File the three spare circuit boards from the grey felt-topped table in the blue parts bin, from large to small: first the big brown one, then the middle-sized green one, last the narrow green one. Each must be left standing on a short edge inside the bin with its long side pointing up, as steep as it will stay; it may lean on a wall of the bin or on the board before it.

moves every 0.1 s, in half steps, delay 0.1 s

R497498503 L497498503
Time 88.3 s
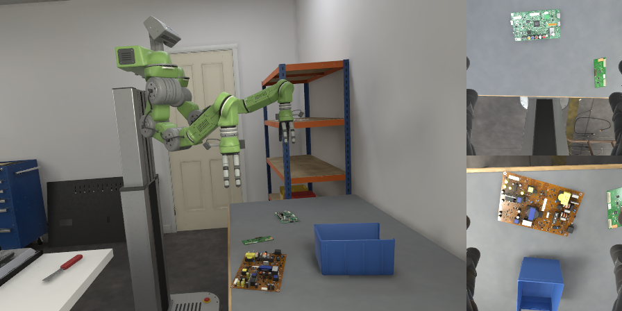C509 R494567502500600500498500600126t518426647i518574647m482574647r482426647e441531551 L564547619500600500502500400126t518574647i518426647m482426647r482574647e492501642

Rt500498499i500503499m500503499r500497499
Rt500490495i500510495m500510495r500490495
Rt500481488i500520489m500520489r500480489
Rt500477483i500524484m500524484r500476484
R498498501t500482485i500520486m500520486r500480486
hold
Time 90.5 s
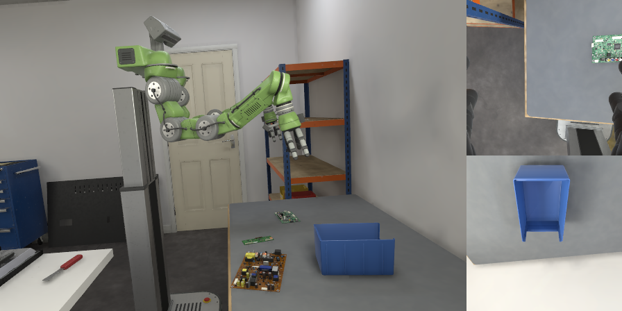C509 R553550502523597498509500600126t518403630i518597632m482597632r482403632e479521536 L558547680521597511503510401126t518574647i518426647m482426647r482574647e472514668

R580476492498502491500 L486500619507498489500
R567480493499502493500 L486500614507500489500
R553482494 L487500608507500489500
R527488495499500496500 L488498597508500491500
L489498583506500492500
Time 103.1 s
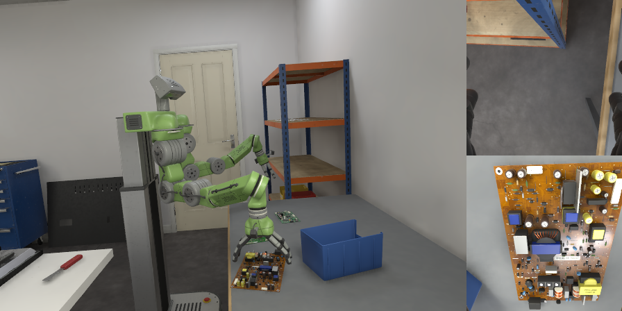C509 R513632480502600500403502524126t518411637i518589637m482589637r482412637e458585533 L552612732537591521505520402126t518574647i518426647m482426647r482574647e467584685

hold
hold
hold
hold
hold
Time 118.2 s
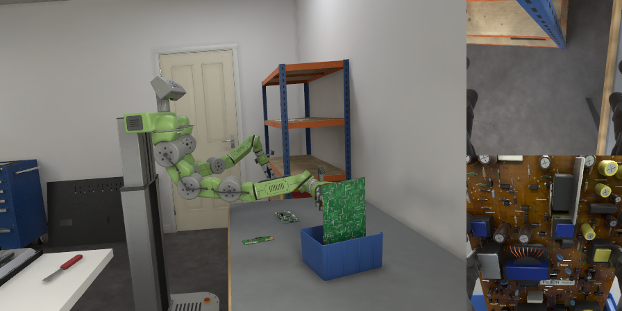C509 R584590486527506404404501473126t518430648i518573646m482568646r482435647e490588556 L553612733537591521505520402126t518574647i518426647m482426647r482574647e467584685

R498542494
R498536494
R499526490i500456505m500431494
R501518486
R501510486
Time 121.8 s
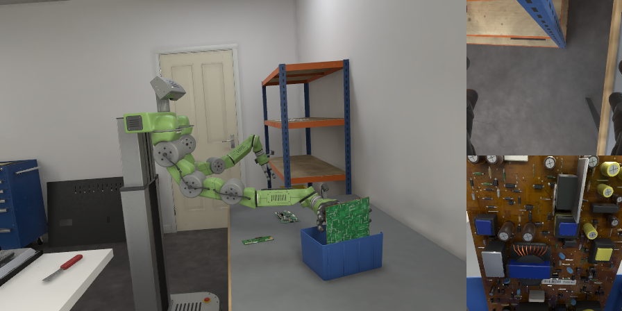C509 R586604482527506404404501473126t518411637i518589637m482589637r482411637e492591554 L552612733537591521505520402126t518574647i518426647m482426647r482574647e467584685

R487494540
R483490548
R483482557
R482478560499502498500
R483476557
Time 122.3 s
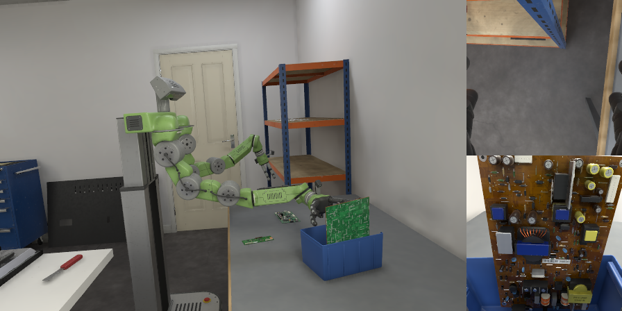C509 R582602494528506404404501472126t518411637i518589637m482589637r482411637e488594559 L552612733537591521505520402126t518574647i518426647m482426647r482574647e467584685

R485476547
R491484526
hold
hold
hold
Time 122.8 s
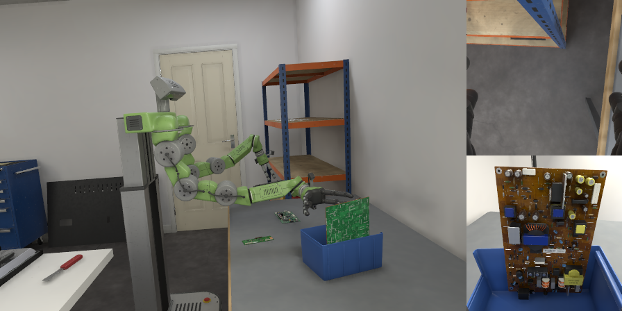C509 R579597504527506404404501473126t518411637i518589637m482589637r482411637e485595563 L552612733537591521505520402126t518574647i518426647m482426647r482574647e467584685

hold
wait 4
Rt500501501i500499501m500499501r500501501
Rt500505504i500496503m500496504r500504503
Rt500510507i500490506m500490507r500509506
Rt500513508i500487508m500487508r500513508
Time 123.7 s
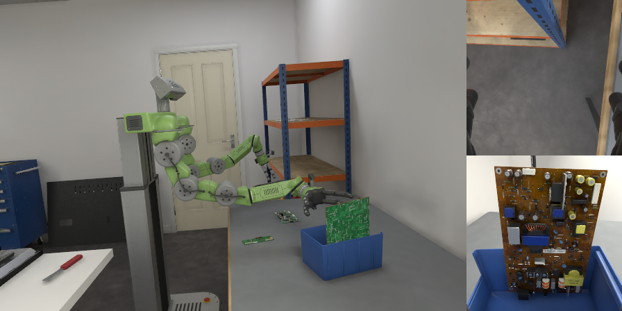C509 R580597504527506404404501473126t518413639i518587639m482587639r482413639e485595563 L552612733537591521505520402126t518574647i518426647m482426647r482574647e467584685

Rt500511506i500489507m500488507r500511507
Ri500493504
hold
hold
hold
R492508528513500502500t500505500i500494500m500494500r500506500
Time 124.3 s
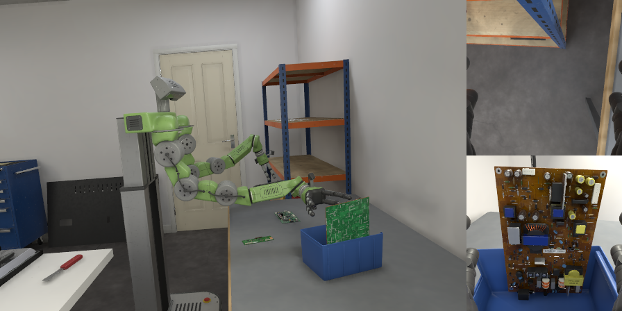C509 R580597504527506404404501473126t518426647i518575646m482574647r482425647e485595563 L552612733537591521505520402126t518574647i518426647m482426647r482574647e467584685

R485520560528500505500t500511500i500488500m500489500r500512500
R481526582539500506500t500511500i500488500m500489500r500511500
R477532593545500507500t500509500i500489500m500489500r500511500
R476536602549500508500t500506500i500488500m500489500r500511500
R476538607553502510500t500505500i500488500m500489500r500511500
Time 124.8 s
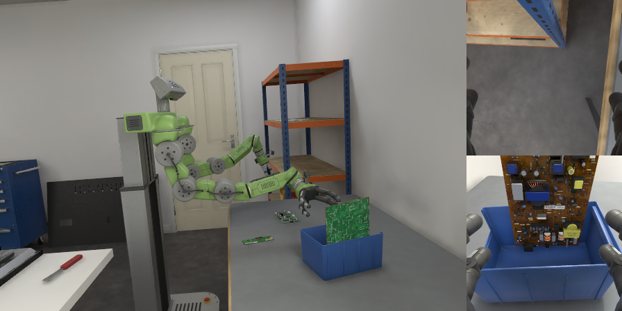C509 R576603518527527408404503473108t518438647i518562647m482562647r482437647e483593569 L552612733537591521505520402126t518574647i518426647m482426647r482574647e467584685

R475538610556504510500t500505500i500488500m500489500r500511500
R475538610556504510500t500507500i500488497m500489499r500511499
R474538609553502510500t500508500i500488492m500489495r500511495
R474540609553502510500t500508499i500487486m500489489r500511489
R476542607554504512500t500509498i500496494m500490487r500511487
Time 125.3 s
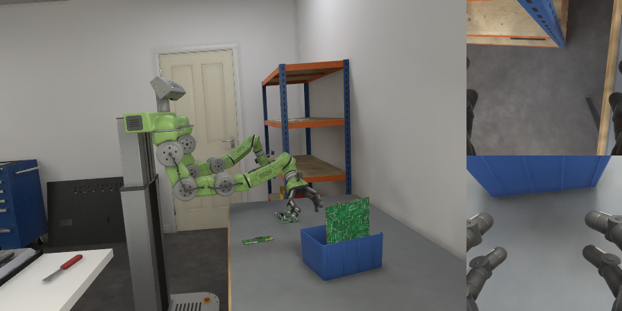C509 R569616552520573435403507477076t518449647i518541644m482543646r482456646e482587575 L552612733537591521505520402126t518574647i518426647m482426647r482574647e467584685

R476540607556504510500t500509494i500497493m500496493r500504493
R476542607554504512500t500509491m500497495r500503495
R474542606554504512500t500507491i500498496
R476540602553504513500t500504494m500499498
R477538596550504513500t500503495
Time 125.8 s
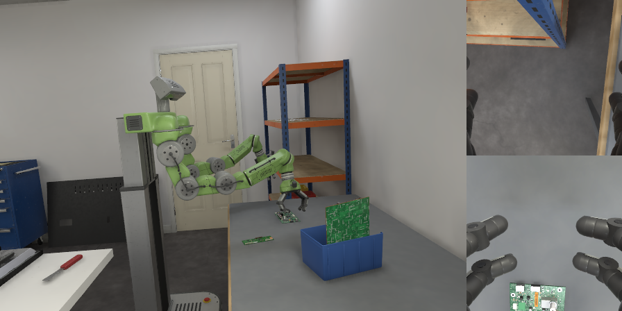C509 R562628583510597477402506483054t518463638i518533632m482533633r482467633e483587578 L552612733537591521505520402126t518574647i518426647m482426647r482574647e467584685

R480534585546504511500t500503498i500497500m500498499r500502499
R483532575539504509500t500506501i500490498m500491497r500509497e502522496
R486528561533504508500t500501499i500501500m500501500r500499500
R488524547526502506500t500499498i500503501m500503501
R492512525515502503500t500498497i500505501
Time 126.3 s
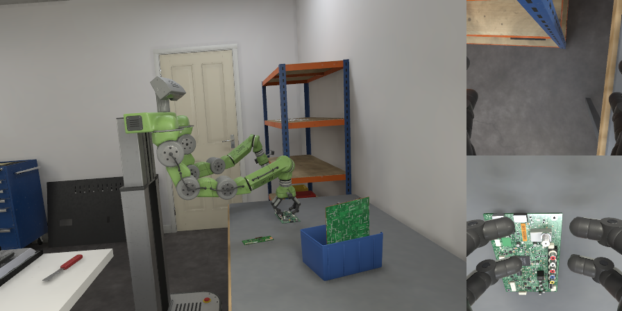C509 R556637605499599512401501487043t518469635i518528631m482528631r482472631e484593578 L552612733537591521505520402126t518574647i518426647m482426647r482574647e467584685

R495504507
Ri500501500
hold
R500498497502500499500
hold
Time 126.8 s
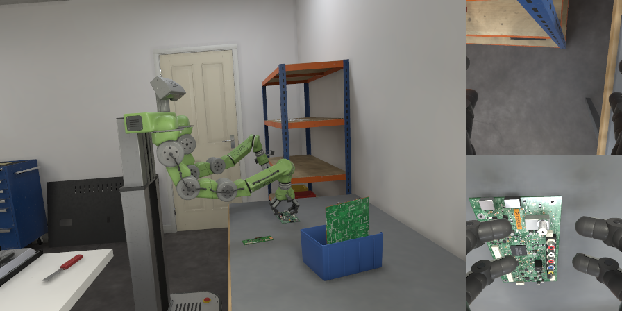C509 R555640611497598522401500489050t518467632i518533632m482533632r482467632e483594578 L552612733537591521505520402126t518574647i518426647m482426647r482574647e467584685

hold
hold
hold
R496502511510500502500
R497506524520502502500
R498514525523502502500
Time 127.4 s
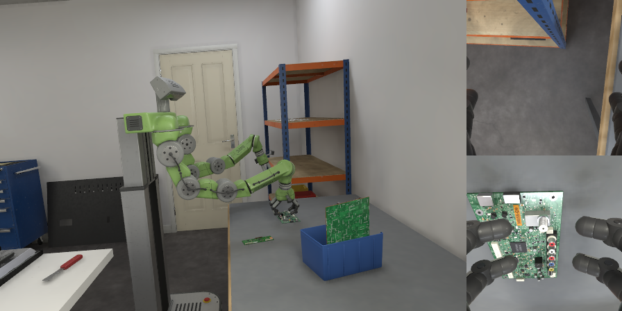C509 R555640613497596527401500489050t518467632i518533632m482533632r482467632e484595577 L552612733537591521505520402126t518574647i518426647m482426647r482574647e467584685

R497520521521502503500
R498526513514500501500
R498530504
R498526501
R497520500
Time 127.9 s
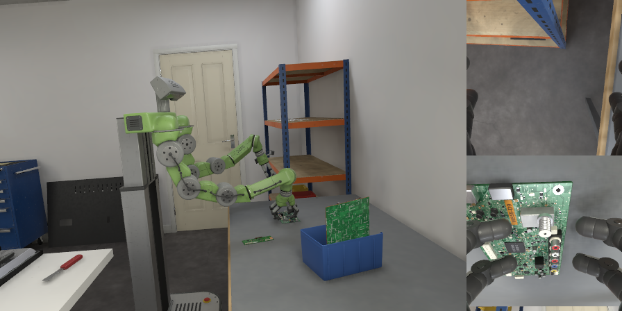C509 R555647617495592538401499489050t518467632i518533632m482533632r482467632e483599576 L552612733537591521505520402126t518574647i518426647m482426647r482574647e467584685

R496512498
hold
R497506497t500500501
Rt500500502
Rt500503500i500497499m500497498r500503498
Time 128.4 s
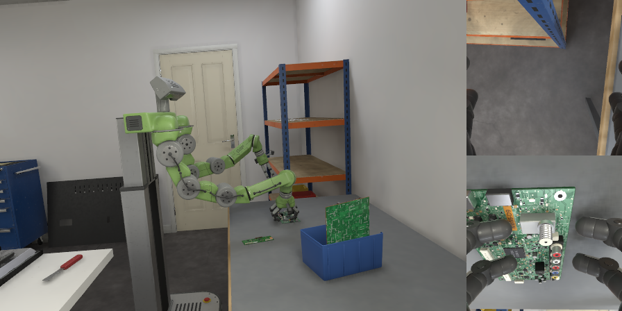C509 R555648618496592538401500489050t518467631i518533632m482533632r482467632e483600576 L552612733537591521505520402126t518574647i518426647m482426647r482574647e467584685

Rt500508500i500491499m500492499r500508499
Rt500511500i500488499m500488499r500512499
Rt500510500i500489499m500488499r500512499
Rt500511500i500500499m500488499r500512499
Rt500500499i500495497m500498498r500502498
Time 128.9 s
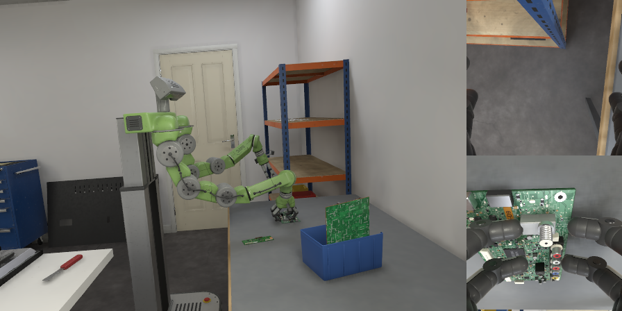C509 R555648617496592538401500489034t518476631i518526632m482521631r482479631e483600576 L552612733537591521505520402126t518574647i518426647m482426647r482574647e467584685

R496506498t500503498i500489495m500496497r500503497
Rt500504496i500483493m500492494r500506495
Ri500485494m500493496
Rt500506498r500504498
Ri500487495m500496497r500501500
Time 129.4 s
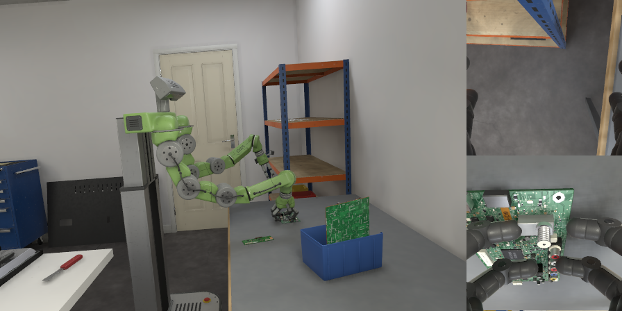C509 R555649617496592538401500489034t518475629i518525630m482517629r482487626e483600576 L552612733537591521505520402126t518574647i518426647m482426647r482574647e467584685

R497494500496500498500
R498486501490500498500
R498474504486500499500
R497466505480500498500i500489496m500498499r500499501
R496460508475500498500i500488495m500497498
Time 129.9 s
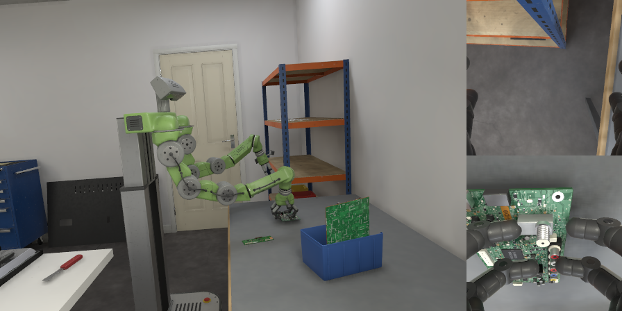C509 R555645618497595530401500489034t518475630i518525630m482517628r482487626e483599578 L553612733537591521505520402126t518574647i518426647m482426647r482574647e467584685

R496456511472500498500t500508497
R496454517469500497500
R497454521466500497500r500501499
R496454527466500497500
R496456529466500497500
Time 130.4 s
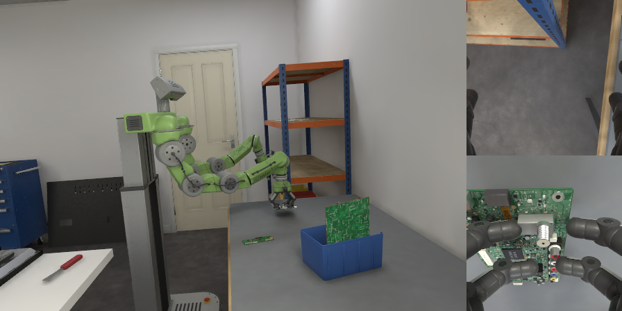C509 R554634622500600501401500490034t518475630i518525630m482517629r482487626e485588588 L552612733537591521505520402126t518574647i518426647m482426647r482574647e467584685

R496460532466500497500
R494464536468500496500
R494468539466500494500
R492470541466500497500
R492472541469500497500
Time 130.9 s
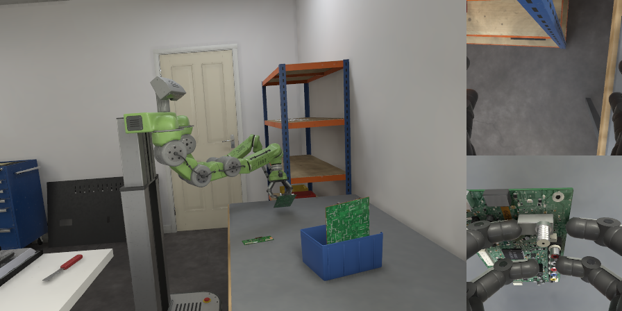C509 R554625631503595469401500490034t518475630i518525631m482517629r482487626e488573604 L552612733537591521505520402126t518574647i518426647m482426647r482574647e467584685

R494470536473500496500
R495458522483498496500
R495452507e502470514
R496468498t500508496i500487494m500497499e501488502
Re503496500
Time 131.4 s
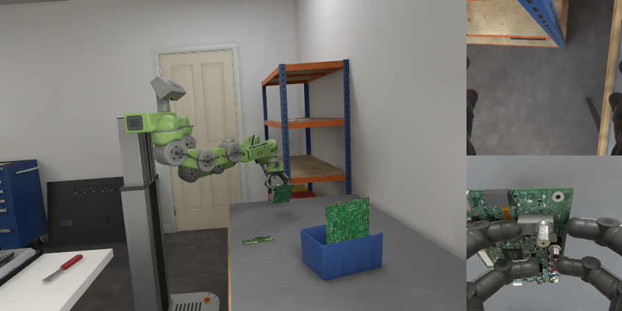C509 R553615638505588453401500489034t518475630i518525631m482517629r482487626e490557616 L552612733537591521505520402126t518574647i518426647m482426647r482574647e467584684

R496496495500500500500
hold
R496496495
R499492474497500500500e500516487
R504486449496500498500e499526477 Le503502500
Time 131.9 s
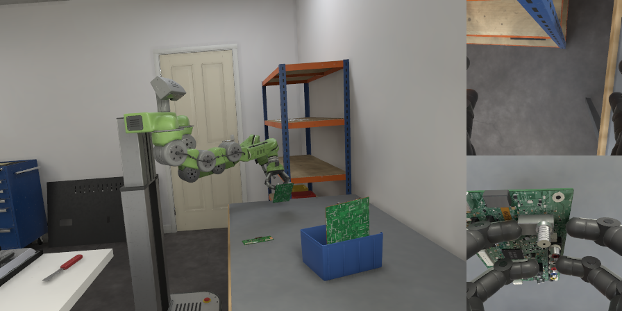C509 R553615637505588453401500489034t518475629i518525631m482517629r482487626e491556616 L552612733537591521505520402126t518574647i518426647m482426647r482574647e467584684

R509482430493498498500e496526467 Le504504502
R510478416490498498500
R511474404487498498500e496522459
R516470395486496496500
R516470392486496496500
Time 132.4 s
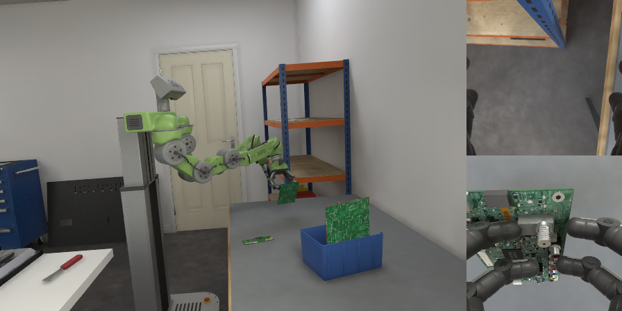C509 R557609615508584446401501487034t518475629i518525631m482517629r482487626e489563606 L552612733537591521505520402126t518574647i518426647m482426647r482574647e467584685

R516470389485498497500
R516470389486498499500e498518454
R517470391486496499500e501524457 Le501496502
R516470392485496497500
R516468392486496496500
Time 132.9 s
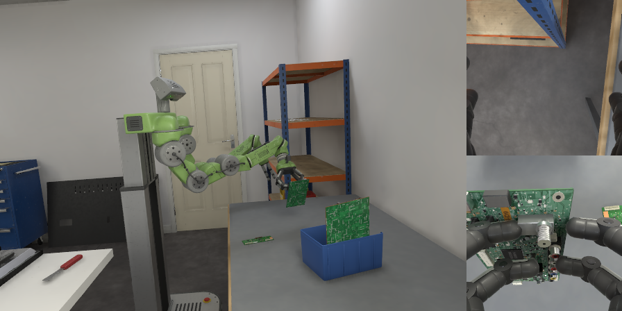C509 R563601586512576437401502483034t518475629i518525631m482517629r482487626e487569593 L553612733537591521505520402126t518574647i518426647m482426647r482574647e467584685

R516472392486496496500
R516470392486498496500
R516472392486498496500
R516470392486496496500
R516470392488496495500
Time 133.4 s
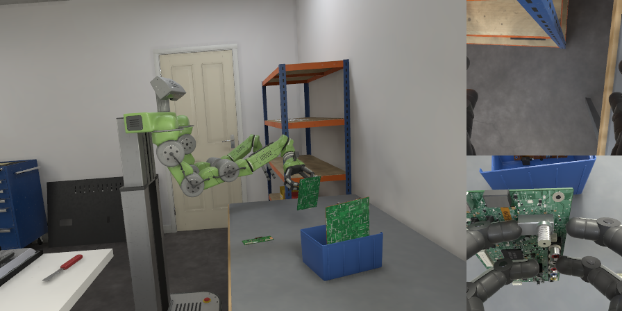C509 R569593556517568428402503480034t518475629i518525630m482517629r482487626e487573581 L552612733537591521505520402126t518574647i518426647m482426647r482574647e467584685

R516470392488496495500
R516472392486496496500
R516472392486496496500
R516474392486496493500
R516478395486496493500
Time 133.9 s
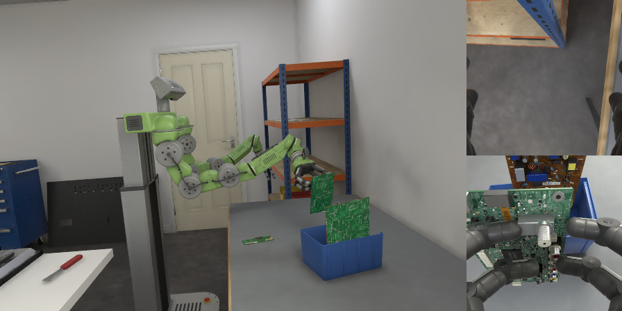C509 R574586529521559422403504477034t518475629i518525631m482517629r482487626e488576570 L552612733537591521505520402126t518574647i518426647m482426647r482574647e467584685

R515486403488496495500
R514496412490496495500i500487493m500498499
R511502423492498496500
R510504434492498496500
R508502448492496496500
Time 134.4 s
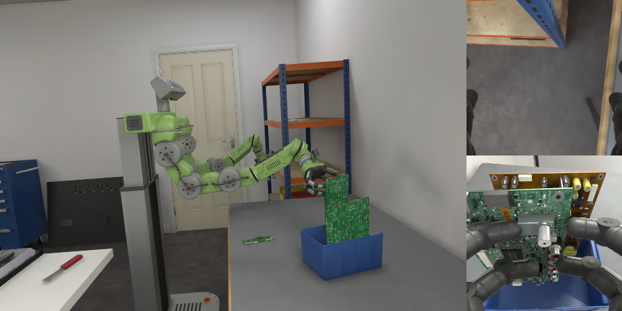C509 R579583501525549417404505474034t518475629i518525630m482517629r482487626e490579559 L552612733537591521505520402126t518574647i518426647m482426647r482574647e467584685

R505502459
R500500479497498497500
hold
hold
R498498501
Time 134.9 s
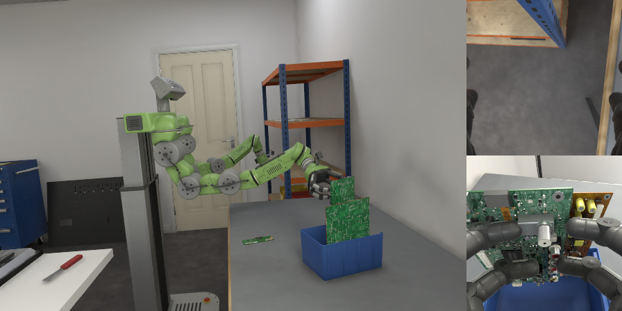C509 R580584494528546416404506472034t518475629i518525630m482518629r482487626e490581555 L552612733537591521505520402126t518574647i518426647m482426647r482574647e467584685

R499502498
R497522497500502500500
R499544496500504500500
R500562494498504501500
R501570492498504501500
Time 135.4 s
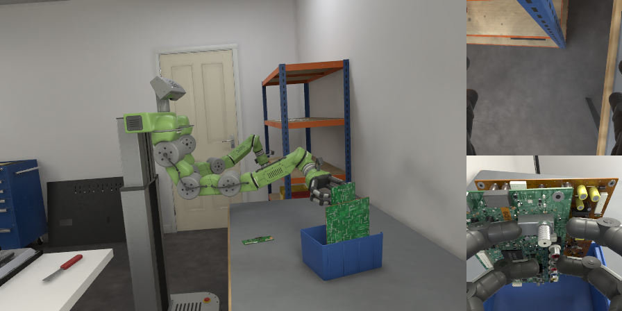C509 R581591493526546415404506474034t518475629i518525630m482518629r482487626e490583555 L552612733537591521505520402126t518574647i518426647m482426647r482574647e467584685

R501574492
R501570489
R499564490
R499556493
R499546493
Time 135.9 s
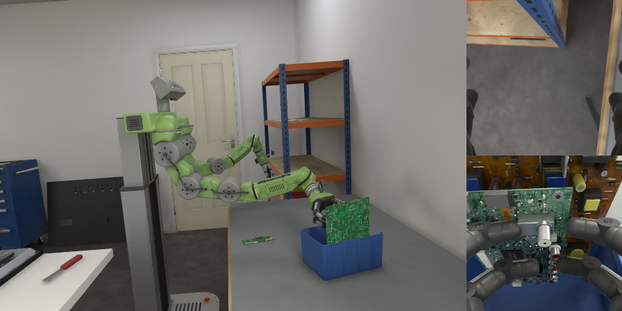C509 R582610490524545414403505475034t518475629i518525630m482518629r482487626e490589555 L552612733537591521505520402126t518574647i518426647m482426647r482574647e467584685

R499536493
R501524489
R501514486
R501508486
R499504490
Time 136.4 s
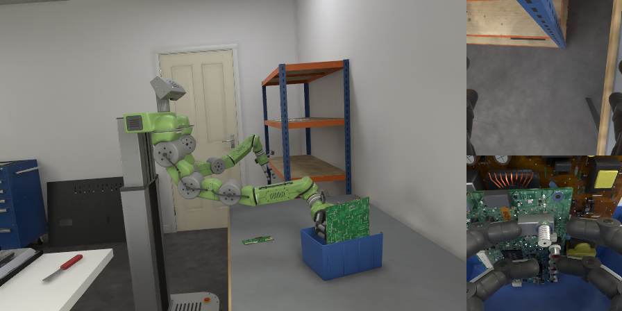C509 R582619487524545414403505475034t518475629i518525630m482518629r482487626e490591553 L552612733537591521505520402126t518574647i518426647m482426647r482574647e467584685

R499504496
R499506498
hold
hold
hold
Ri499486493m499498500
